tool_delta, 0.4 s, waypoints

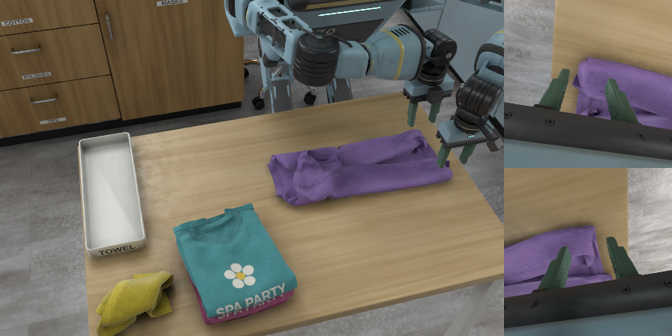R 454 985 1046, 4 99 -15, 97 0 25, 51. L 499 984 901, -1 100 0, -97 0 -24, 51. Base. Camera 1828, 1 75 66, 100 -1 0

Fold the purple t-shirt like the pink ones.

R500498537508502499500 L504499537492500500500
